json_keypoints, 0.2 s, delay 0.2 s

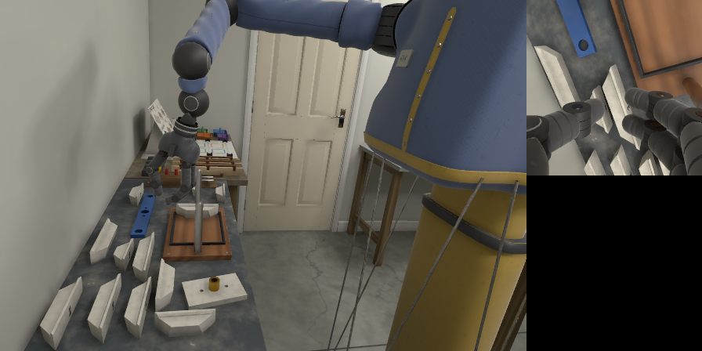R 725 -163 182, 26 -6 -96, -88 40 -27, 18, tips 0 -21 176, 15 20 178, -15 20 178. Camera 671 725 551, -22 -92 -33, -97 20 9
{"arm": {"points": [693.9, -155.7, 297.2, 742.3, -171.1, 186.8, 708.6, -155.8, 176.6], "thumb": [0.0, -21.0, 176.4], "index": [15.2, 20.0, 178.0], "middle": [-15.2, 19.7, 178.1]}}

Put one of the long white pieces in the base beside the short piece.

{"arm": {"points": [721.8, -108.2, 222.1, 778.3, -110.3, 114.5, 741.6, -108.2, 102.2], "thumb": [0.0, -21.2, 176.7], "index": [15.2, 20.4, 178.1], "middle": [-15.2, 19.6, 177.9]}}
